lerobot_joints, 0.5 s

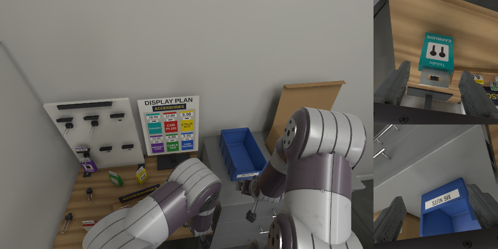R joints 24 1 44 129 0 -23 0, 338 -314 975, 43 -19 -88, 40 92 0, 94. L joints -59 50 23 106 64 -29 -1, 337 -74 844, 49 5 -87, -8 100 1, 74. Torso joints 772. Base. Camera 23 -14 1653, 73 -10 -68, -14 -99 0
{"right_j1.pos": 24.2, "right_j2.pos": 1.3, "right_j3.pos": 44.4, "right_j4.pos": 129.4, "right_j5.pos": -0.4, "right_j6.pos": -22.9, "right_j7.pos": 0.0, "right_grip.pos": 100, "left_j1.pos": -58.5, "left_j2.pos": 50.0, "left_j3.pos": 23.4, "left_j4.pos": 106.5, "left_j5.pos": 64.3, "left_j6.pos": -29.5, "left_j7.pos": -1.5, "left_grip.pos": 79, "t1.pos": 771.8, "forward.pos": 0.0, "left.pos": 0.0, "turn_left.pos": 0.0}

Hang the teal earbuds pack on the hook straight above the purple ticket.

{"right_j1.pos": 24.2, "right_j2.pos": 1.3, "right_j3.pos": 44.5, "right_j4.pos": 129.4, "right_j5.pos": -0.4, "right_j6.pos": -22.9, "right_j7.pos": 0.0, "right_grip.pos": 100, "left_j1.pos": -56.2, "left_j2.pos": 55.1, "left_j3.pos": 24.4, "left_j4.pos": 100.9, "left_j5.pos": 60.7, "left_j6.pos": -30.1, "left_j7.pos": 0.2, "left_grip.pos": 69, "t1.pos": 771.8, "forward.pos": 0.0, "left.pos": 0.0, "turn_left.pos": 0.0}
